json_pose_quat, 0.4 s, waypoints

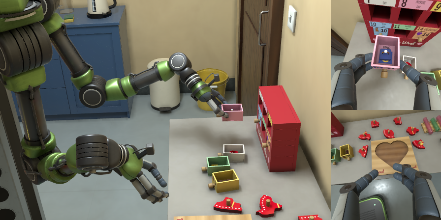R 385 -392 201, 63 -14 -76, -21 -98 0, 32, tips 0 -25 145, 12 24 146, -12 24 146. L 682 56 145, 68 -12 -72, -18 -98 0, 50, tips 0 33 145, 12 -34 146, -12 -34 147. Base. Camera 309 -1229 920, 10 86 -50, 99 -15 -6
{"right": {"position": [0.385, -0.392, 0.201], "rotation": [0.038, 0.934, -0.098, 0.342], "gripper": 0.032, "thumb": [0.000, -0.025, 0.145], "index": [0.012, 0.024, 0.146], "middle": [-0.012, 0.024, 0.146]}, "left": {"position": [0.682, 0.056, 0.145], "rotation": [0.032, 0.925, -0.082, 0.371], "gripper": 0.050, "thumb": [0.000, 0.033, 0.145], "index": [0.012, -0.034, 0.146], "middle": [-0.012, -0.034, 0.147]}, "base": [0.000, 0.000, 0.000]}

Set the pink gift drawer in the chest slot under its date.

{"right": {"position": [0.385, -0.392, 0.200], "thumb": [0.000, -0.026, 0.145], "index": [0.012, 0.023, 0.147]}, "left": {"position": [0.723, -0.008, 0.168], "rotation": [0.034, 0.924, -0.082, 0.373], "gripper": 0.035, "thumb": [0.000, 0.009, 0.138], "index": [0.012, -0.013, 0.141], "middle": [-0.012, -0.013, 0.141]}}
